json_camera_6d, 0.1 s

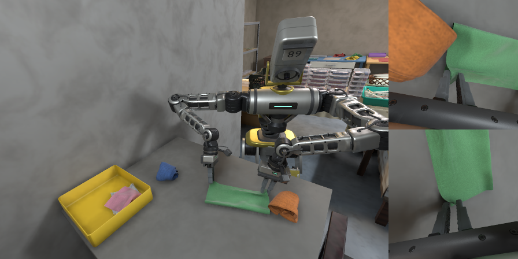R 78 232 871, 2 100 5, -31 5 -95, 14. L 296 253 784, -16 89 42, -94 -26 20, 14. Base. Camera 637, -8 -89 -45
{"right": {"position": [0.078, 0.232, 0.871], "rotation": [0.950, -0.001, -0.313, -0.313, 0.048, -0.949], "gripper": 0.014}, "left": {"position": [0.296, 0.253, 0.784], "rotation": [-0.287, 0.367, -0.885, -0.944, -0.263, 0.197], "gripper": 0.014}, "base": [0.000, 0.000, 0.000]}

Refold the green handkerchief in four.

{"right": {"position": [0.079, 0.225, 0.873], "rotation": [0.946, -0.007, -0.323, -0.319, 0.142, -0.937], "gripper": 0.014}, "left": {"position": [0.299, 0.245, 0.779], "rotation": [-0.291, 0.361, -0.886, -0.950, -0.219, 0.223], "gripper": 0.014}, "base": [0.000, 0.000, 0.000]}
